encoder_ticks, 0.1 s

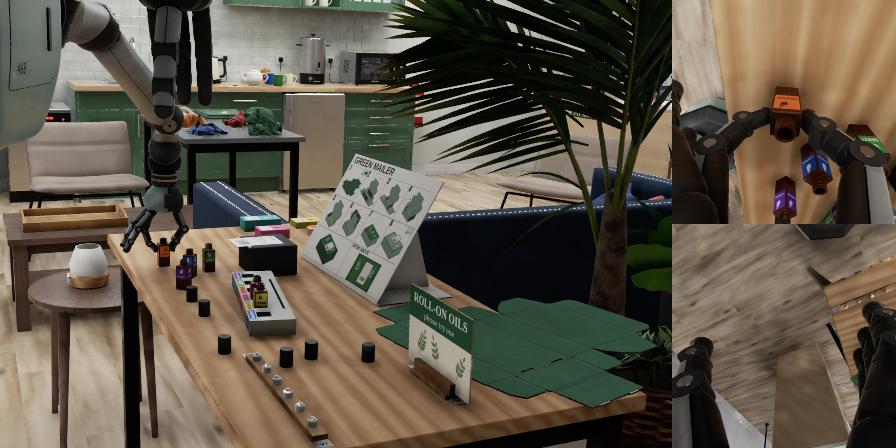R joints 164 55 -134 131 -84 42 62, 366 -302 499, 0 0 -100, 0 100 0, 126, tips 0 -75 145, 23 74 147, 0 74 147, -23 74 147. L joints 67 92 -125 63 -37 23 -88, 184 774 59, -3 0 -100, 94 33 -3, 20, tips 0 21 145, 23 -88 140, 0 -17 147, -23 -88 140. Torso joints 850. Base. Camera 487 -1164 566, 5 97 -22, 100 -5 3
3919,2671,524,3537,1091,2526,2757,126,0,-75,145,23,74,147,0,74,147,-23,74,147,2814,3090,627,2766,1623,2304,1047,20,0,21,145,23,-88,140,0,-17,147,-23,-88,140,850,0,0,2048

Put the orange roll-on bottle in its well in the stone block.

3920,2672,523,3538,1090,2526,2756,126,0,-75,145,23,74,147,0,74,147,-23,74,147,2854,3152,715,2825,1500,2241,987,6,0,9,141,23,-81,144,0,3,139,-23,-81,144,850,0,0,2048
